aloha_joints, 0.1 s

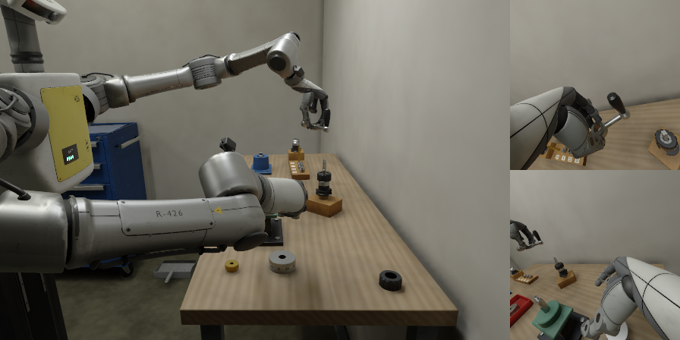R joints 41 77 -53 100 -59 22 -161, 623 -225 141, -2 79 -61, 100 2 0, 48, tips 11 7 134, 16 95 135, 7 47 80, -11 43 71. L joints 90 43 -64 64 -120 84 -121, 799 158 252, 0 0 -100, -93 -36 0, 23, tips 15 -31 134, 25 -71 135, 7 -69 135, -11 -47 60. Torso joints 710. Camera 523 -889 413, 7 96 -28, 100 -9 -3
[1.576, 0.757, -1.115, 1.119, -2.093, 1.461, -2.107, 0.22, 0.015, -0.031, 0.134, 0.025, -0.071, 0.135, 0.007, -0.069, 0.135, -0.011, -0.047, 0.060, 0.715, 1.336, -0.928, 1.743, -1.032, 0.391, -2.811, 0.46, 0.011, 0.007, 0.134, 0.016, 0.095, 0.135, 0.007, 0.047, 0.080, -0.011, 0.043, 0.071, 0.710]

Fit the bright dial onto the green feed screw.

[1.577, 0.758, -1.115, 1.119, -2.092, 1.462, -2.107, 0.07, 0.014, -0.053, 0.127, 0.023, -0.056, 0.131, 0.007, -0.060, 0.132, -0.011, -0.046, 0.061, 0.491, 1.256, -0.690, 1.651, -1.016, 0.494, -2.956, 0.46, 0.011, 0.007, 0.134, 0.016, 0.095, 0.135, 0.007, 0.047, 0.080, -0.011, 0.044, 0.071, 0.711]
